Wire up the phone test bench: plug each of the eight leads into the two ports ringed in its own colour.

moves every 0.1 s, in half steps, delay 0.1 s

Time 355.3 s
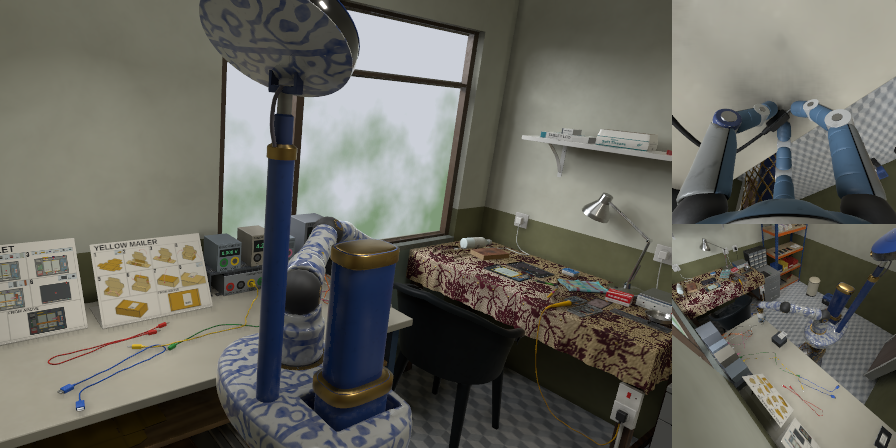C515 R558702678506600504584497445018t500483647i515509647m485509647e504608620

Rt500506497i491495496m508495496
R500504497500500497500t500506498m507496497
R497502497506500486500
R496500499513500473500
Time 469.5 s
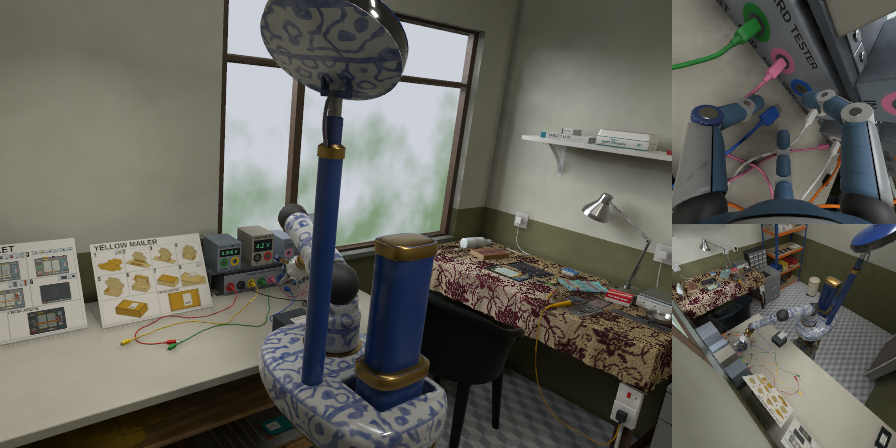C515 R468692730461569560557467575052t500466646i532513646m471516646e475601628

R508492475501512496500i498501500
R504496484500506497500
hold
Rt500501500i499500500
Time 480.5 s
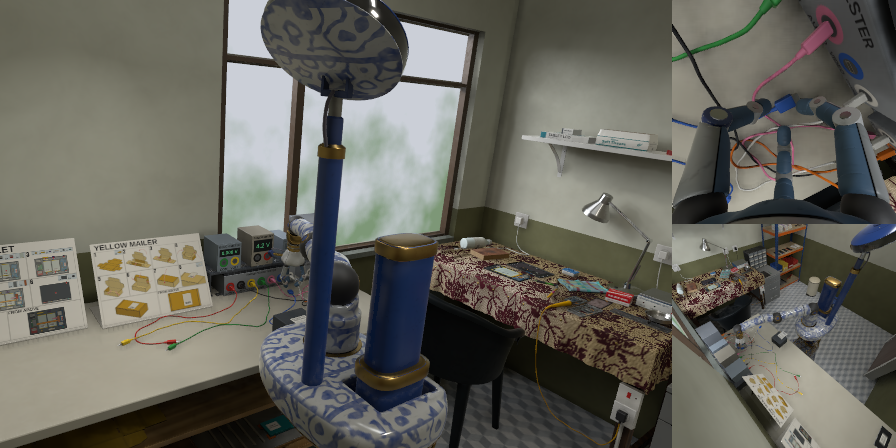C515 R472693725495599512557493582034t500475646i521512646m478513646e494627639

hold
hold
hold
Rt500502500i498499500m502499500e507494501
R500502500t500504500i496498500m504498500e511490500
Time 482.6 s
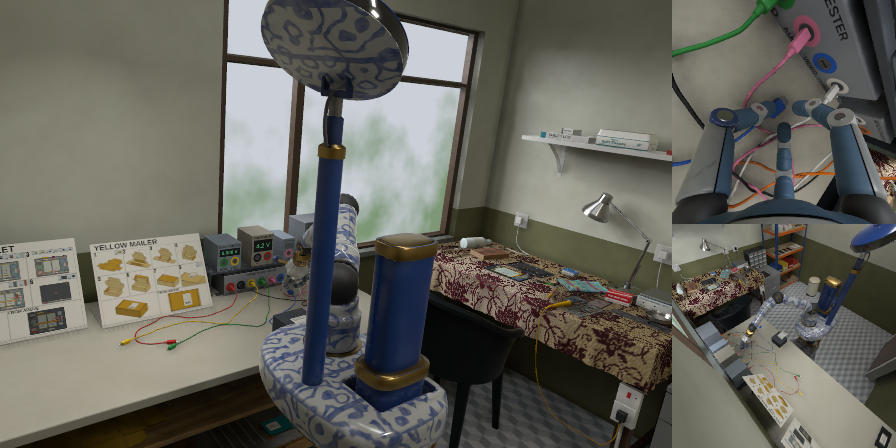C515 R473694724478580555561467572023t500480647i517510647m483510647e512591634

R503490500534500514500
R507492504535500513500
R506498503534502511500
R504502499534502511500
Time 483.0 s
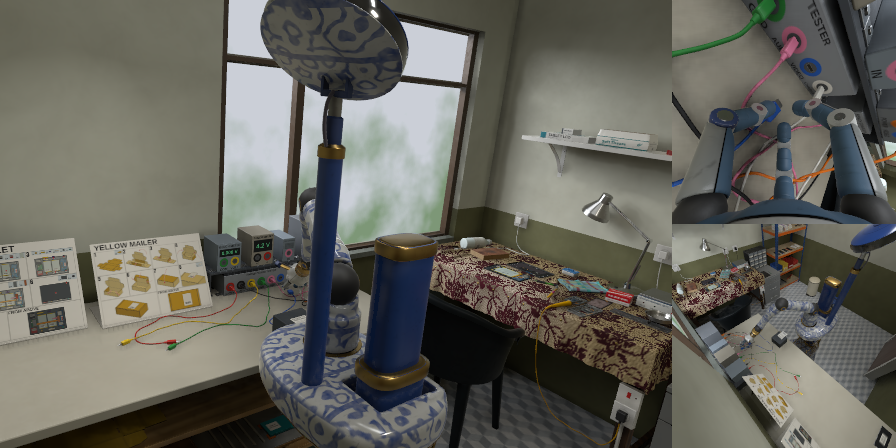C515 R472693723468562572565459564024t500480647i517510647m483510647e490589629

R503504497534500511500
R503504497527500510500
R501504499514500506500e487524504
hold
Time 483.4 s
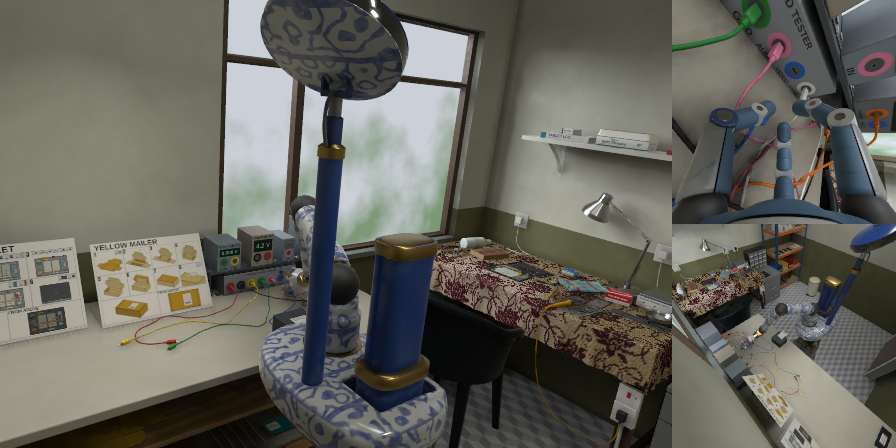C515 R473692723465544583568452555024t500480647i517510647m483510647e485596631

hold
hold
hold
R507496490t500498500i502501500m498501500
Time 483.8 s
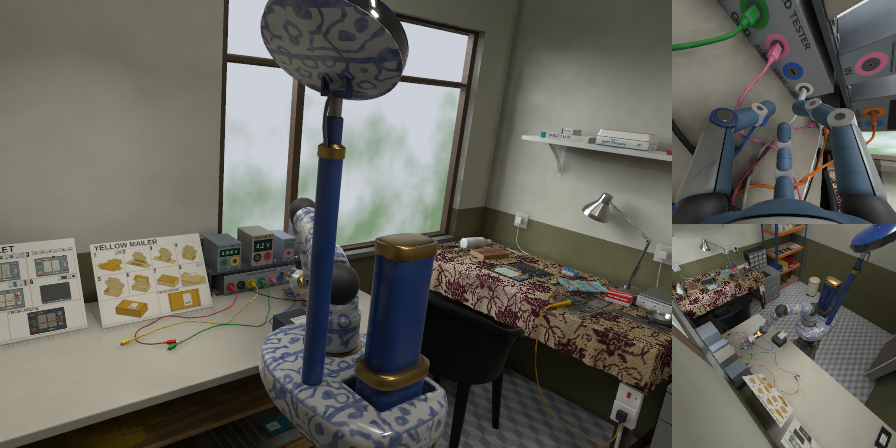C515 R473692723464540584569451553024t500480647i517510647m483510647e484597631

R517488477t500495500i504503500m495502500
R528478463m496502500
R538474453
R547468442
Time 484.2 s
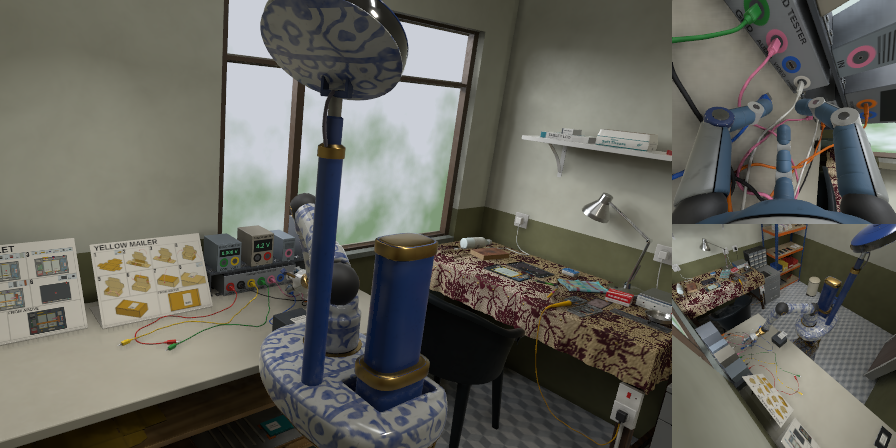C515 R478689717464540584569451553032t500476647i521512647m479512647e485593630

R551464435
R548466438
R541472448500500500500
R530480465e508478489
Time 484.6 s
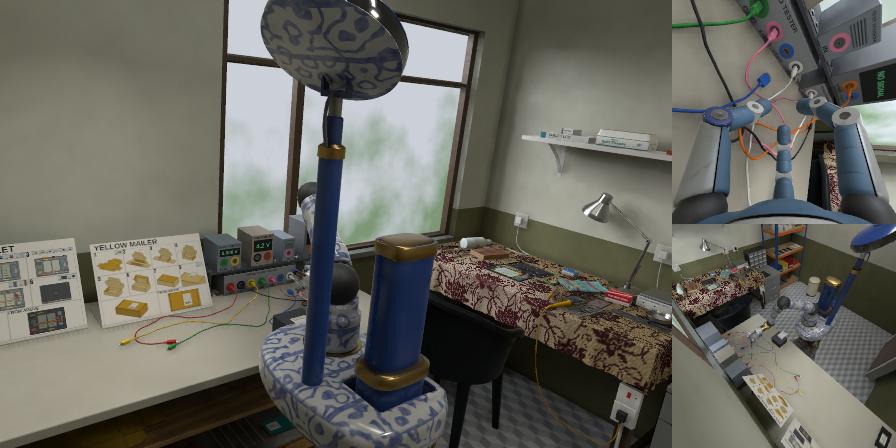C515 R488682704464540584569451553033t500475647i521513647m479512647e490584626

R520486475
R510492487
hold
hold
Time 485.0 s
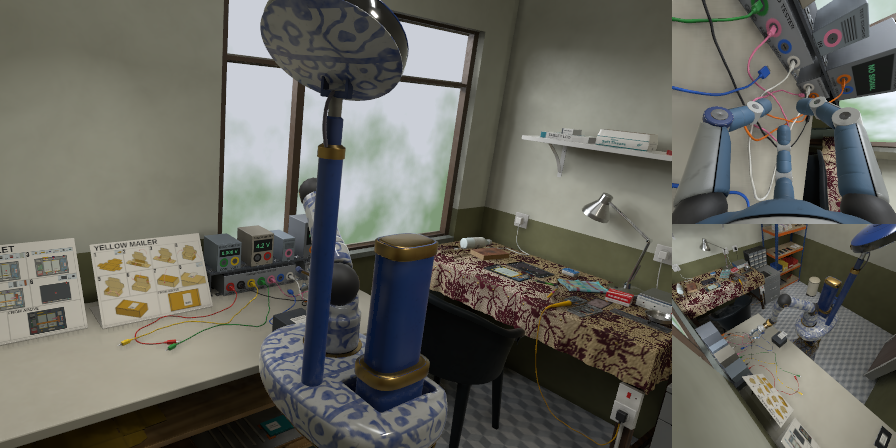C515 R491680699464540584569451553033t500475647i521513647m479512647e491580625

hold
hold
B500496500
B500489500
B500481500
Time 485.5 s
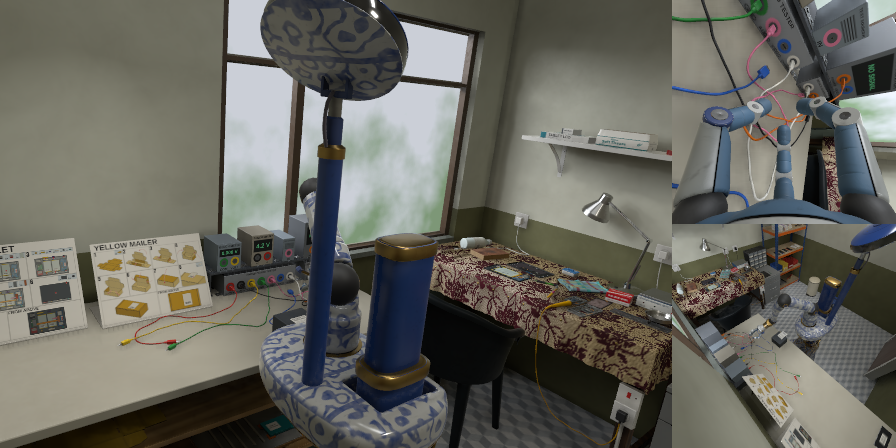C515 R492680700464540584569451553033t500475647i521513647m479512647e492580625

B500473500
B500466500
B500460500
B500455500
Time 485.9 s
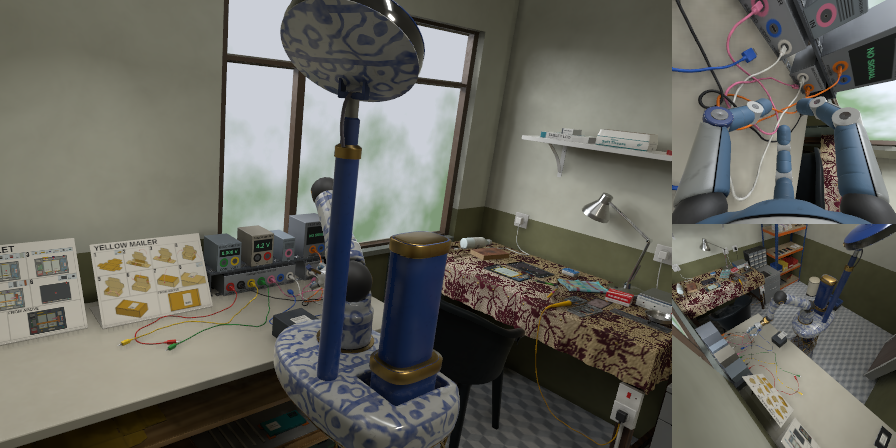C515 R502680708464540584569451553033t500475647i521513647m479512647e500580632

R500500500 B500450500
B500446500
B500444500
B500443500
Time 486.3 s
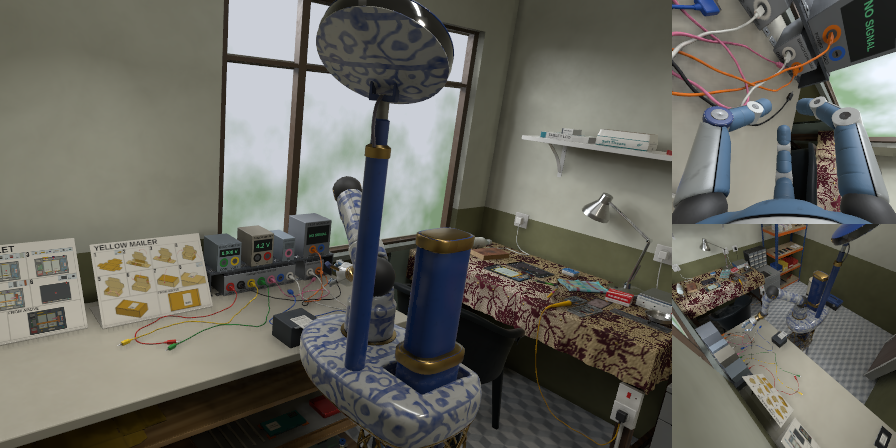C515 R517680719464540584569451553033t500475647i521513647m479512647e517580645

B500443500
B500443501
B500446501
B500448500
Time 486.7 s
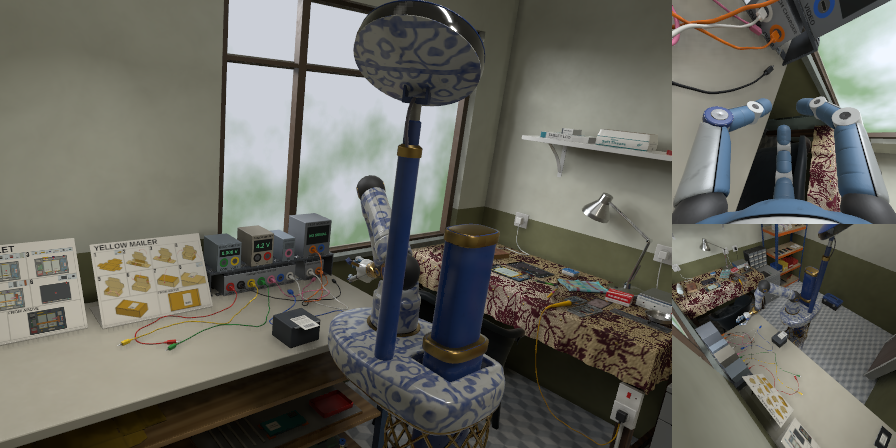C515 R539680736464540584569451553033t500475647i521513647m479512647e536580660

B500452500
B500457500
B500463500
B500470500
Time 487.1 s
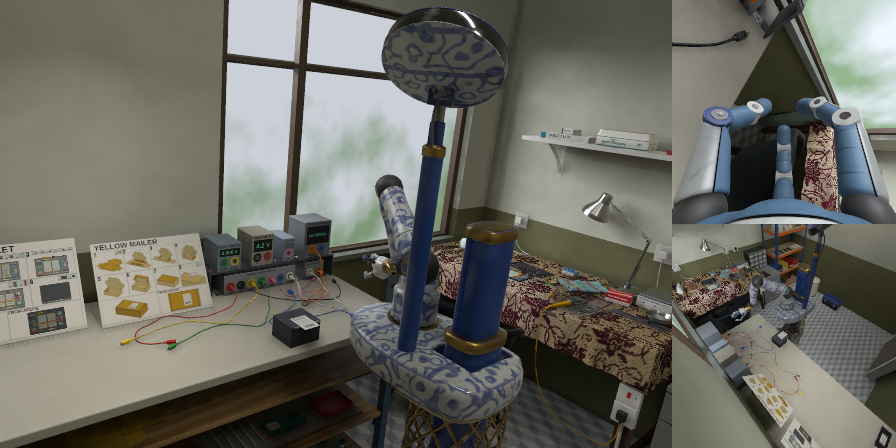C515 R553680748464540584569451553033t500475647i521513647m479512647e553580673

B500477500
B500485500
B500493500
hold
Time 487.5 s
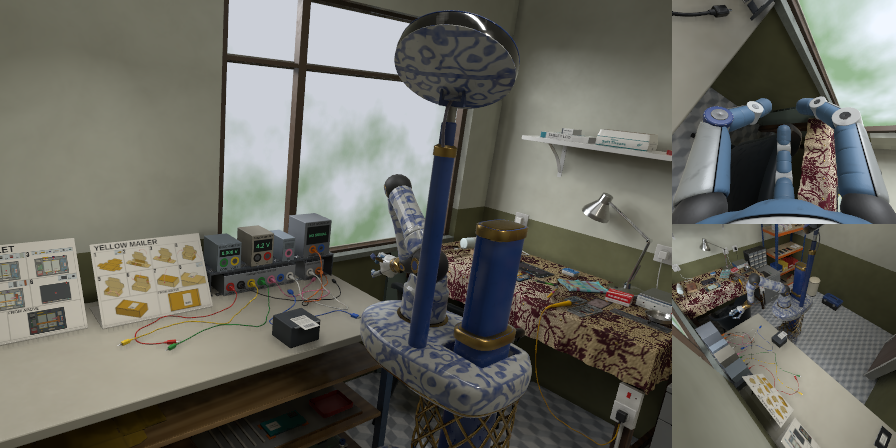C515 R562680754464540584569451553033t500475647i521513647m479512647e561580679

hold
hold
hold
R493500490497504497500
R486500480494508492500
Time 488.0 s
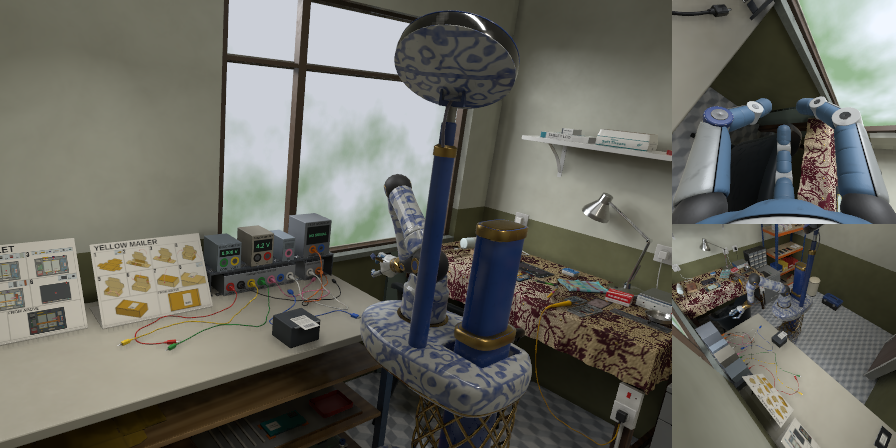C515 R561680754464540584569451553033t500475647i521513647m479512647e562580679

R475498469491512486500
R467500456487518482500
R460500449483522480500
R456502445480524477500
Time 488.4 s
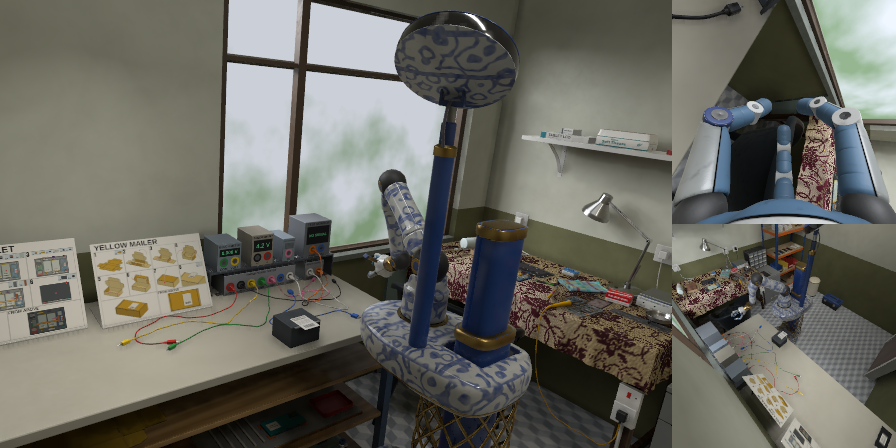C515 R557680748476548584569448550033t500475647i521513647m479512647e554574672

R449502444476524479500
R439500445475522480500
R428502451473522484500e416492403
R415504458469520489500e408512397
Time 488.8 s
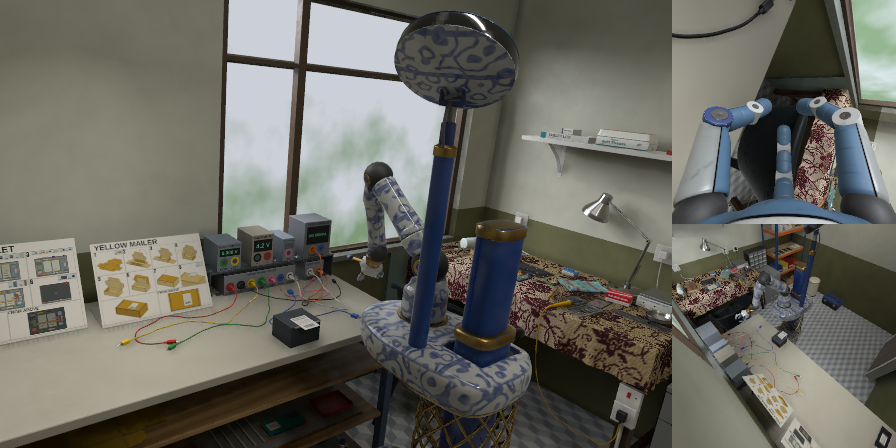C515 R547681736498564577569445547033t500475647i521513647m479512647e540567655

R402502462466514492500
R395500469466510494500
R390502475466508497500
R391502479466506500500e446554460
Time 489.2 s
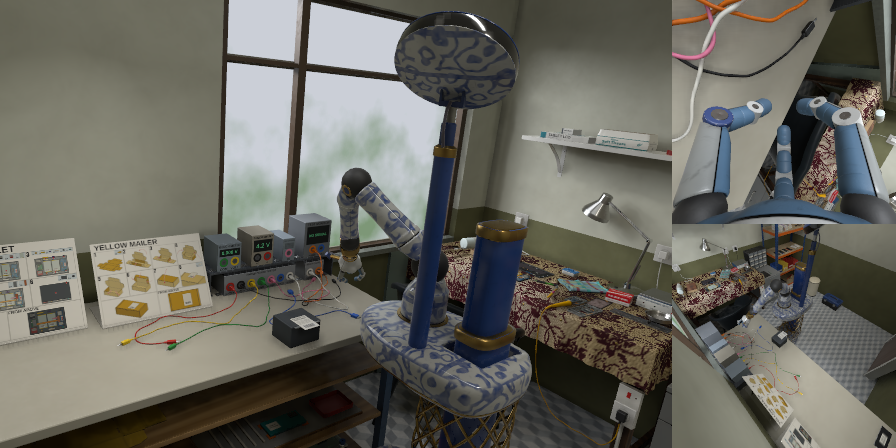C515 R528683727510580559571453552033t500475647i521513647m479512647e521573634

R397504487467500501500
R398506494467494504500
R400506504469490509500
R400504513469488511500
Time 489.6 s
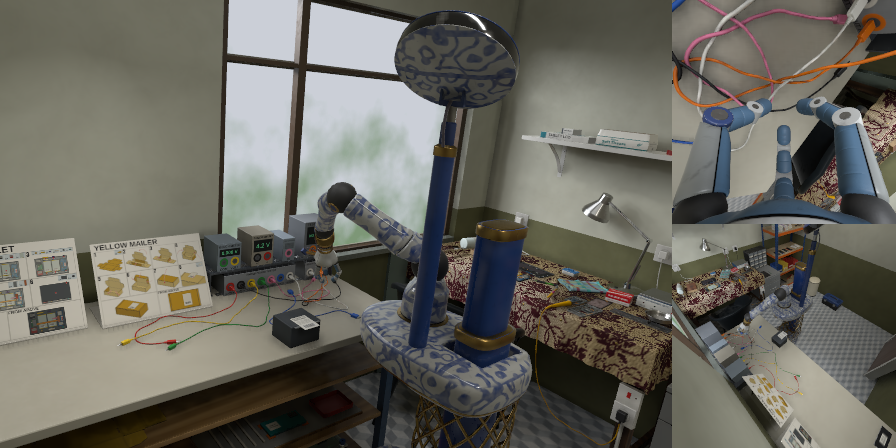C515 R507684723511591541572464560033t500475647i521513647m479512647e512583631

R401504517469484511500
R404508517472482511500
R419512516476484510500
R436516516480488509500
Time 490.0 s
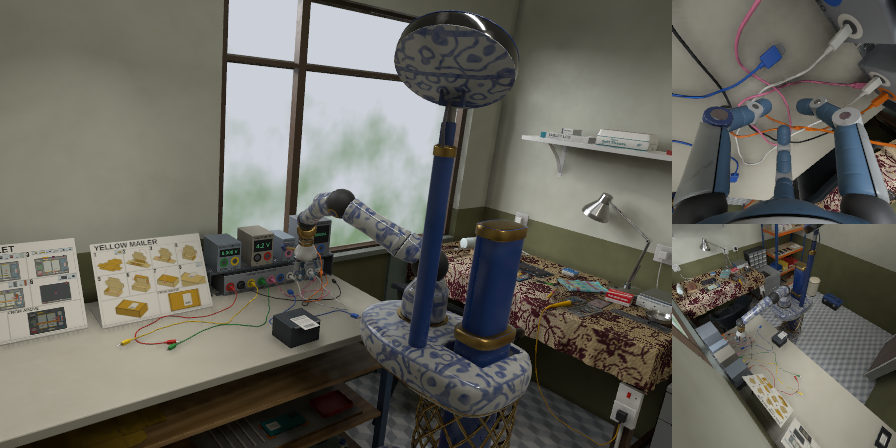C515 R483685725501598518565485574033t500475647i521513647m479512647e513592645

R463524511486492506500
R484526507
R497516503
hold
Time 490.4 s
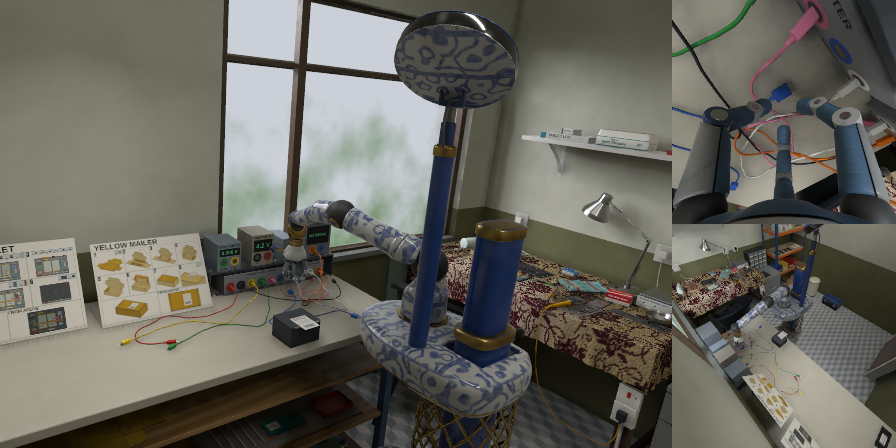C515 R473689726498600508561495579033t500475647i521513647m479512647e515602655

R501500501
hold
hold
R497510500
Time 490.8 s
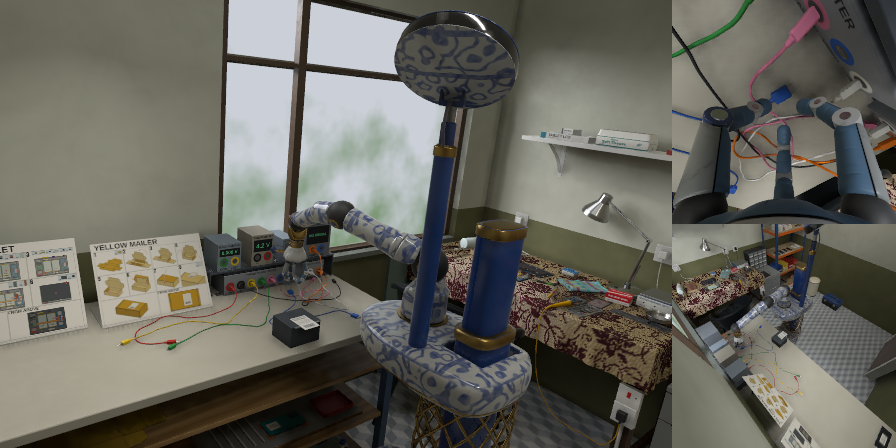C515 R473690726497600508561496579033t500475647i521513647m479512647e515602655

R496522501
R496530501500498500500
R497532500
R497528500
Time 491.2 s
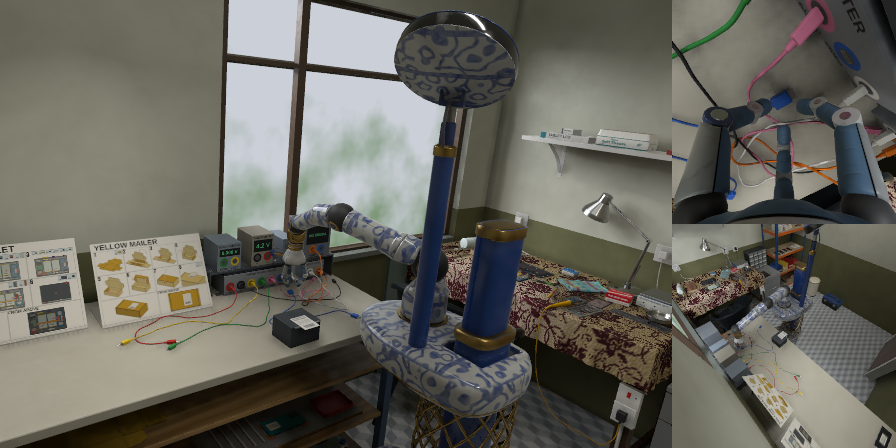C515 R472694727497600508560496580033t500475647i521513647m479512647e514605656

R497524500
R499518501
R499514501
R500514500
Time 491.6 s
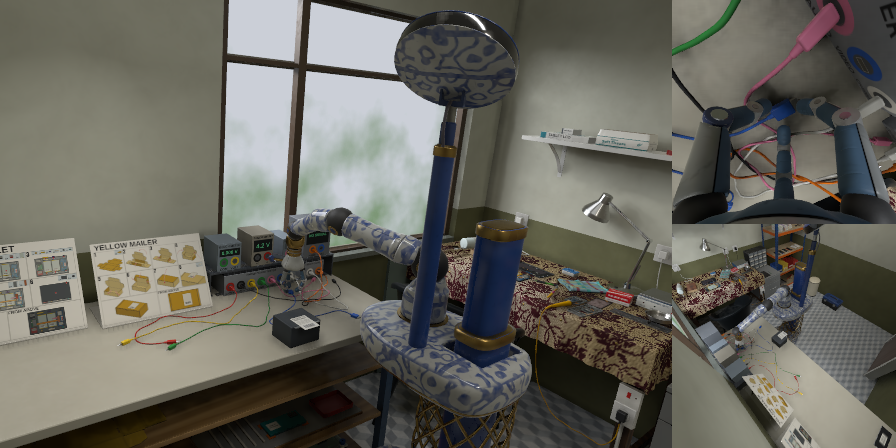C515 R472699727497600508560496580033t500475647i521513647m479512647e514609657

R500512500
hold
Ri500499500
hold
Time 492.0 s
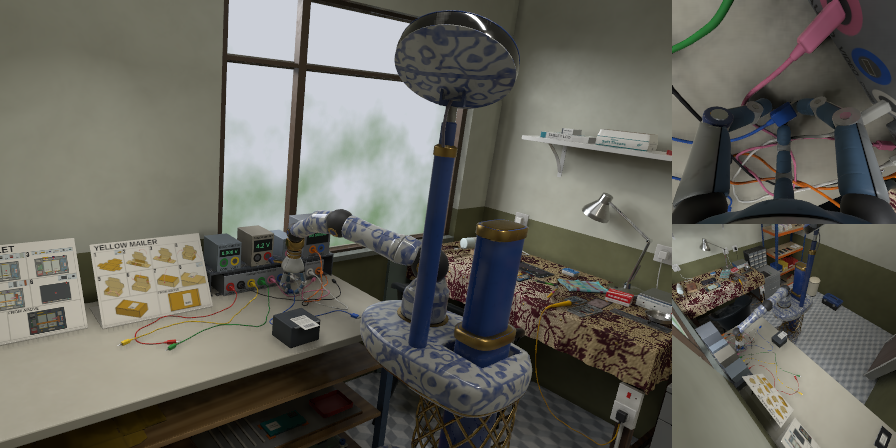C515 R472701727497600508560496580034t500475646i522513647m479512647e514610657

hold
Rt500505500m504498500
R500506500t500503499i495497498m504498498
Rt500505498i492495497m507496497
Rt500504498i492495497m506496497
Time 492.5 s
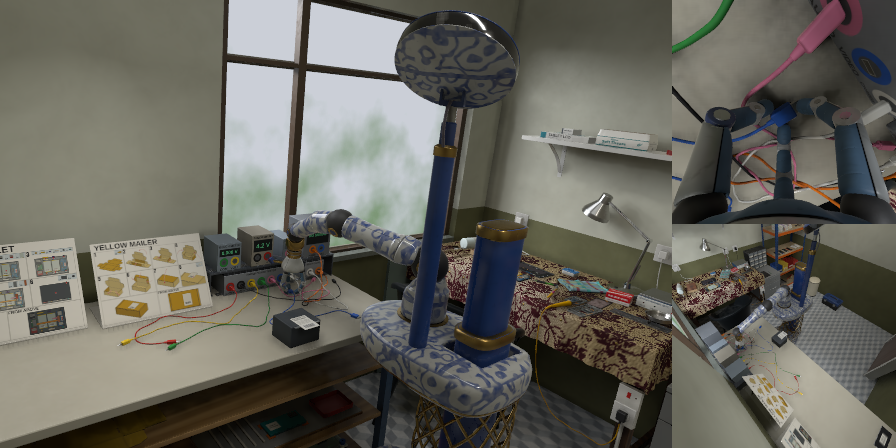C515 R472702727497600508560496580029t500478646i521512646m481511646e514610657

hold
R503502500
hold
hold
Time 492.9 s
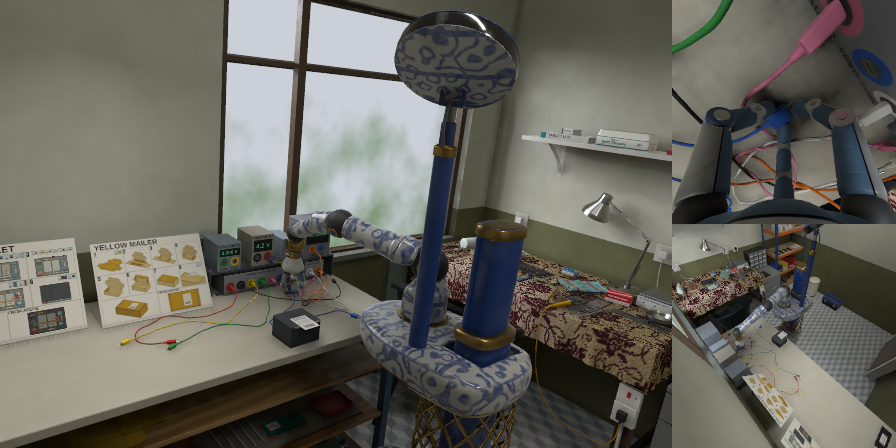C515 R472702727496600508560496580022t500480645i517509645m484509644e514611657

R501502499507500504500
R503500497520500508500
R503500494528500511500
R503500494533500513500e482454442
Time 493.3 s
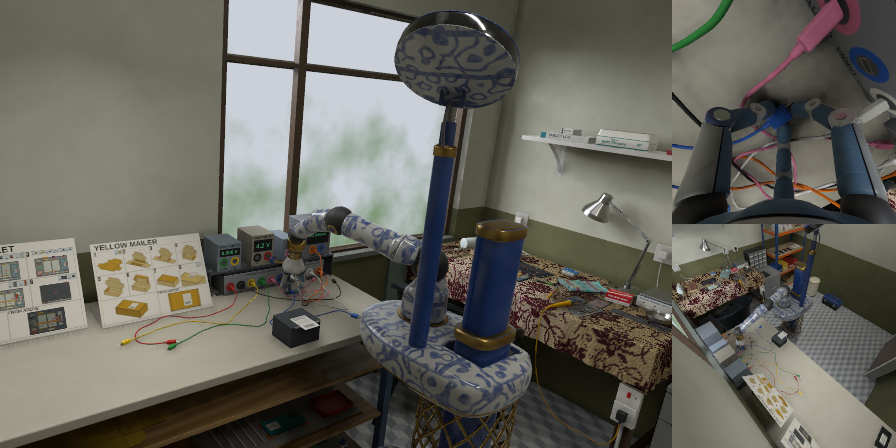C515 R472702727494599512560494580022t500480645i516509645m484509644e513606654

R504500496533500513500
R504502496534500511500
R504502496534500511500
R504502496533500513500
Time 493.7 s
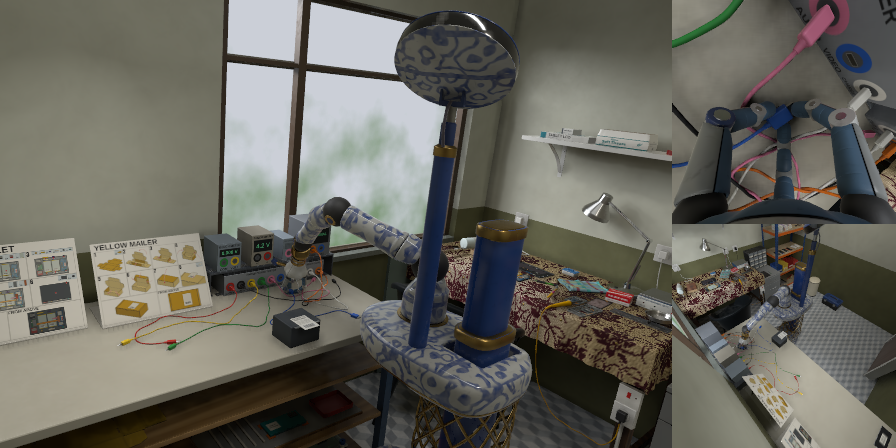C515 R472701726483591537562481576021t500481644i516509645m485509644e511597644

R506504494533500513500
R506506494531500511500
R506506494531500511500
R504506496531500511500
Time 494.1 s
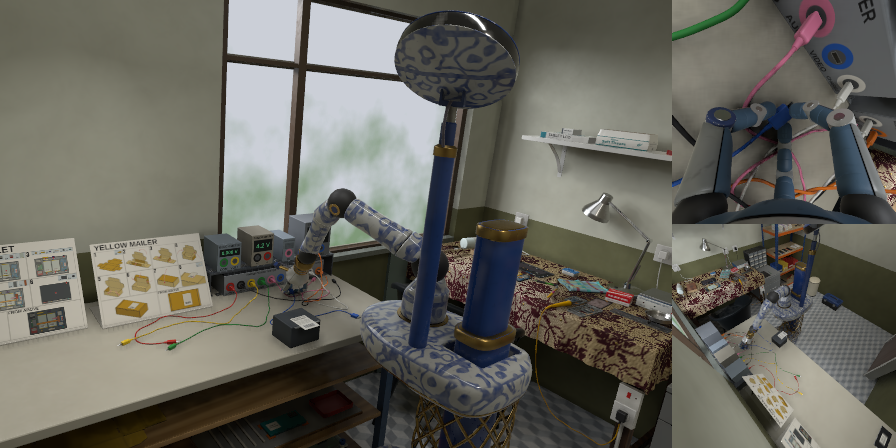C515 R472701726475578557564469570019t500481644i513508644m485510644e515589646

R503508497531500511500
R501508496533500513500
R501508496531500514500
R501508499531500514500
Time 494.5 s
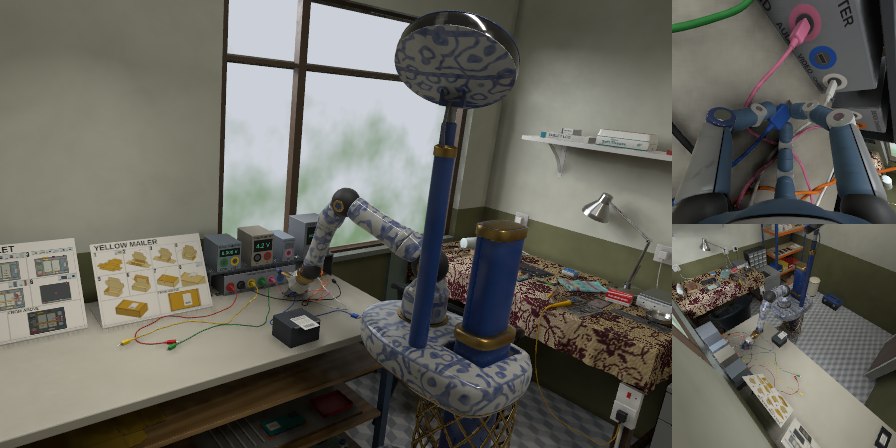C515 R473700725469560574568459561018t500481645i513508644m487510644e516591650

R500508500525498511500
R500506500514498506500
R499506501
hold
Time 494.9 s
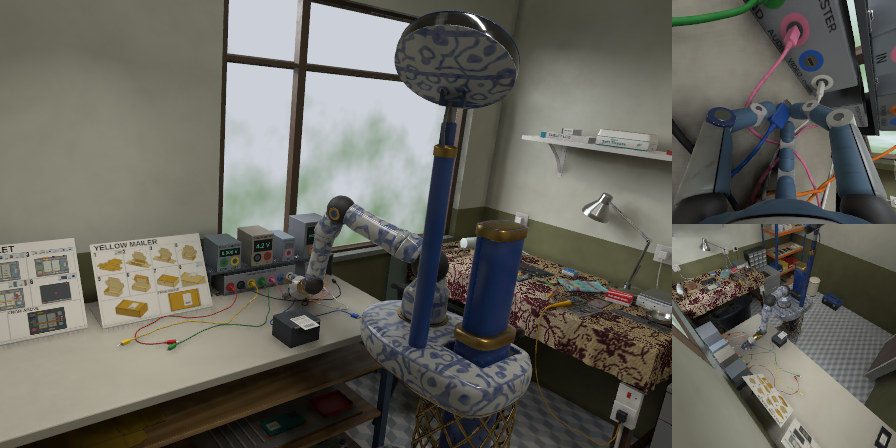C515 R473700724465544583571455554018t500480645i513507644m489511643e513597650

hold
R499502504t500506498i495497498m503493499
R499498504t500511496i489494495m508490495
Ri489494494m509490494
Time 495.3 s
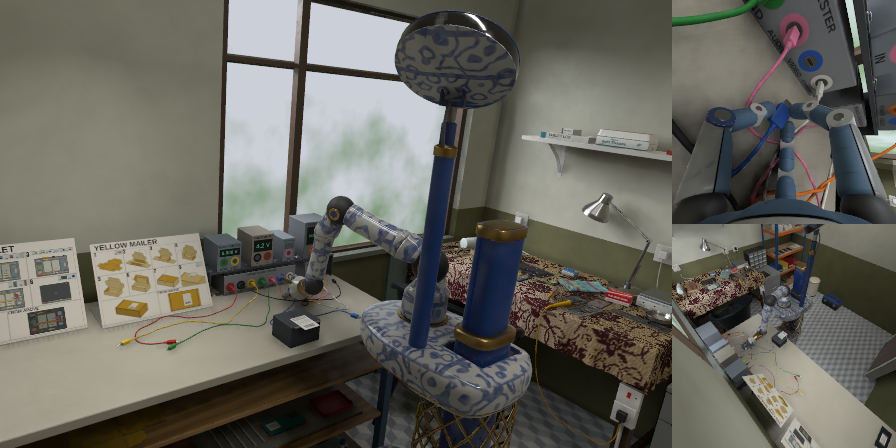C515 R473700724465544583571454554017t500481645i512507643m490511643e513597650

Rt500512495m509489494
R499500501i495497497
hold
R499498501m510488493
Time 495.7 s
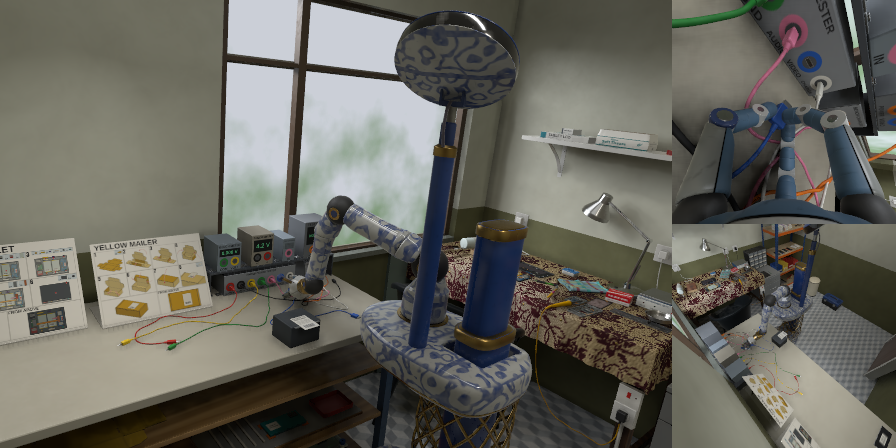C515 R473700725465544583571455554010t500482645i505503640m490512644e513597650

R500494503
R500488503
R500484500
R500480500
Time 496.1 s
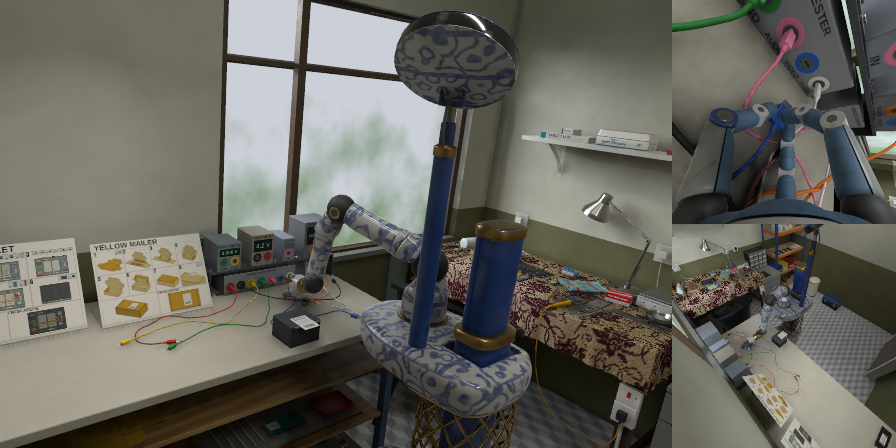C515 R473699725465544583571455554010t500482645i505502640m490512644e514596650

R500478500
R500476500
R500480500
R500488500
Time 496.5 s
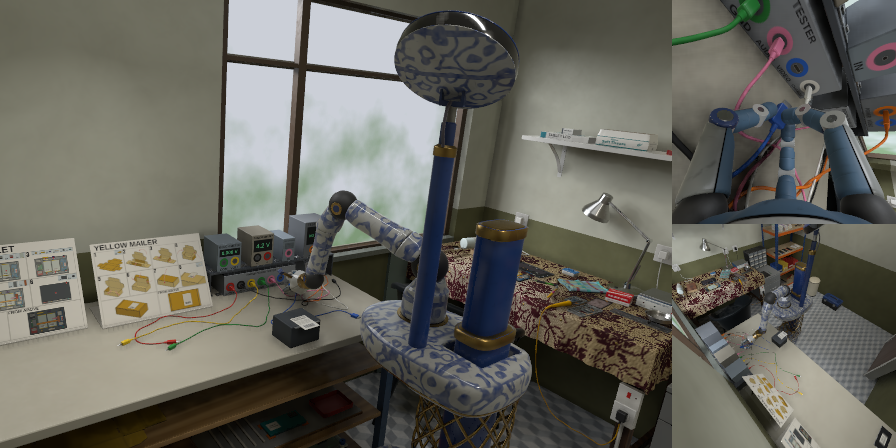C515 R473694725465544583571455554010t500483645i505502640m490512644e515592649

hold
hold
hold
R497500506497496503500
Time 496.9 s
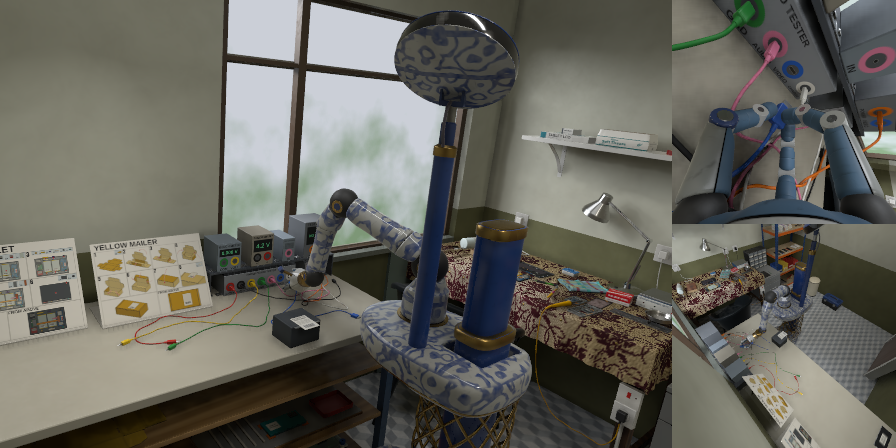C515 R473693725465544583571455554010t500483645i505502640m490512644e516591648

R494502514492494506500
R490504524486488509500
R484506530483484511500
R484506533480482511500
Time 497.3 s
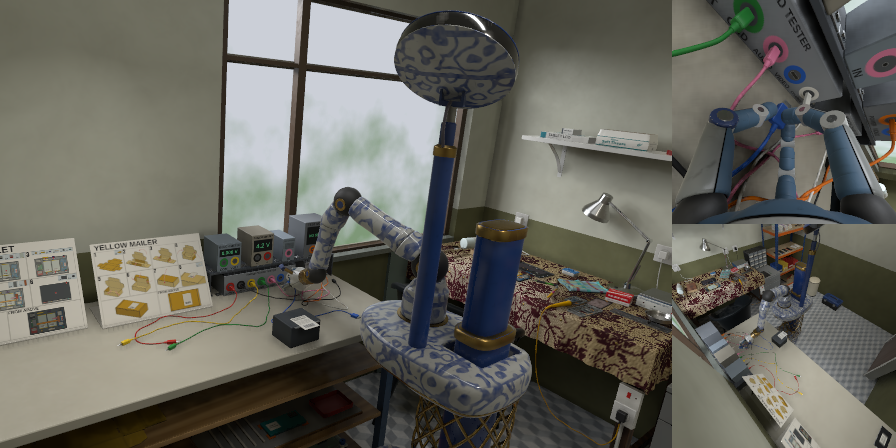C515 R471693728458548577569462562010t500483645i505502640m490512644e519590653

R486506531482482510500
R490502524486484509500
R493500516489488506500
R497500508
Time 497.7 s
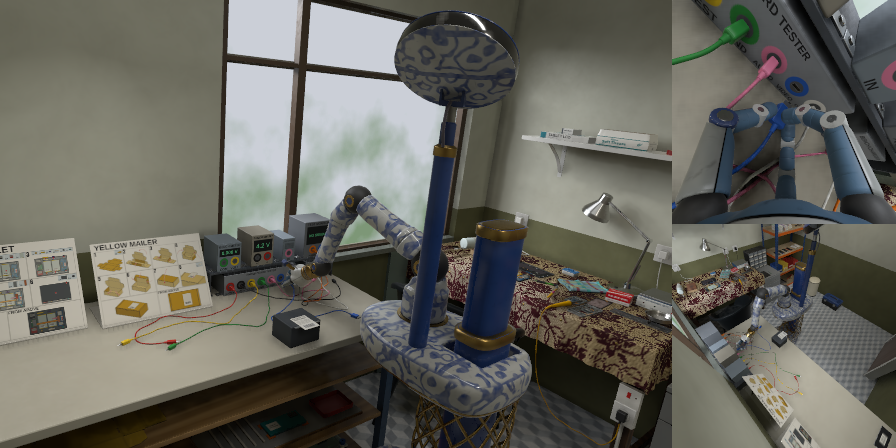C515 R468695734446553566563474573010t500483645i505502640m490512644e527590664

hold
hold
hold
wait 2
R493498507
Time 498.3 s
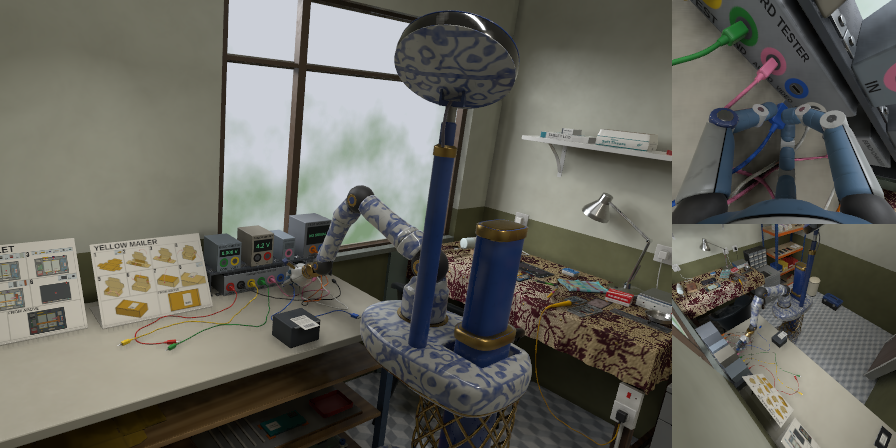C515 R467695734445554564562476574010t500483645i505502640m490512644e530590667

R487494513
R486494514
R486494514499502499500
R492498508
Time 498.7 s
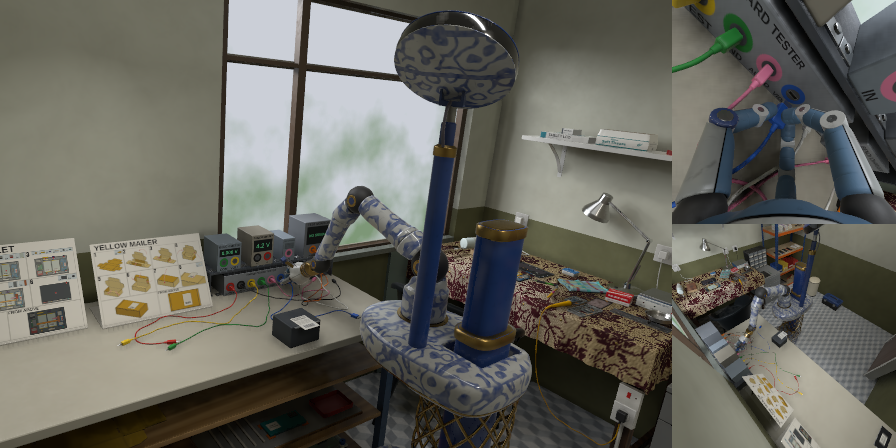C515 R466694736445554564562476574010t500483645i505502640m490512644e529591667

R497498503500500500500
hold
hold
R500500500
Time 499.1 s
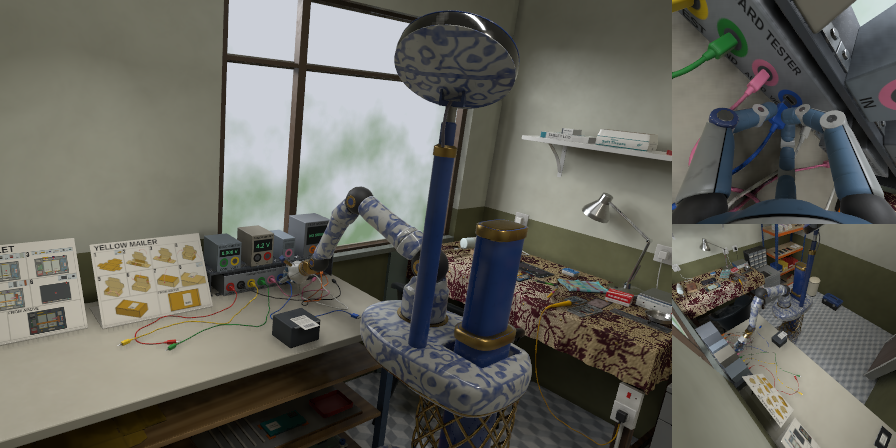C515 R464694738446554564563476574010t500483645i505502640m490512644e529591667

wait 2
R497498503
R496498504500502500500
R496500507
R496500507
